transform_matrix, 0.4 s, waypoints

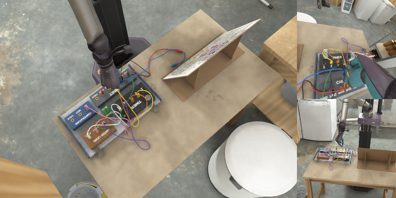R 431 -252 137, -13 29 -95, 78 -56 -27, 0, tips 14 36 124, 17 58 125, 7 45 63, -11 43 56, -22 42 51. Base. Camera 930 -433 1149, -33 21 -92, 63 77 -5
matrix: 0.613 0.780 -0.127 0.431 0.776 -0.562 0.287 -0.252 0.152 -0.275 -0.949 0.137; gripper: 0.000; thumb: 0.014 0.036 0.124; index: 0.017 0.058 0.125; middle: 0.007 0.045 0.063; ring: -0.011 0.043 0.056; little: -0.022 0.042 0.051
base: 0.000 0.000 0.000

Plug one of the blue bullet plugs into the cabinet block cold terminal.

matrix: 0.617 0.769 0.168 0.407 0.669 -0.625 0.401 -0.320 0.413 -0.135 -0.901 0.138; thumb: 0.015 0.050 0.120; index: 0.018 0.045 0.121; ring: -0.010 0.043 0.057
